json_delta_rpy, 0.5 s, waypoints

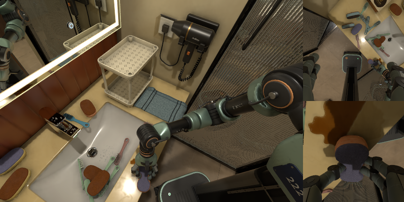R 369 -231 850, 9 40 -91, -98 22 0, 29, tips 0 -24 146, 12 24 147, -12 20 147. L 622 -5 1355, 0 0 -100, 0 -100 0, 126, tips 0 75 145, 12 -74 147, -12 -74 147. Camera 455 -145 1561, -27 -53 -80, -95 29 12

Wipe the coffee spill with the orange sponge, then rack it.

{"right": {"position": {"x": 54.7, "y": -9.9, "z": -0.9}, "rotation": {"roll": -0.2, "pitch": 0.0, "yaw": -0.2}, "grip": 0.11, "thumb": {"thumb_x": 0.0, "thumb_y": 9.6, "thumb_z": -2.8}, "index": {"index_x": 0.0, "index_y": -8.9, "index_z": -2.0}, "middle": {"middle_x": 0.0, "middle_y": -7.2, "middle_z": -2.2}}, "left": {"position": {"x": 0.9, "y": 1.0, "z": -0.3}, "rotation": {"roll": -0.1, "pitch": 0.0, "yaw": 0.0}}}
